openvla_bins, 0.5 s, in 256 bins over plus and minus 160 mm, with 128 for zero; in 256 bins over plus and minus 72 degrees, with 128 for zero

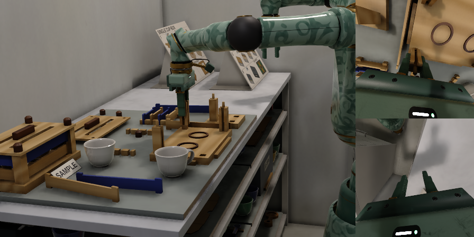R 361 -247 2099, 5 96 26, -98 10 -19, 40. L 18 -23 1663, 4 97 26, -32 26 -91, 24. Base. Camera 500, -5 -96 -26

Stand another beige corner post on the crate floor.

128 128 128 128 128 128 92 128 138 131 128 128 128 0 128 128 128
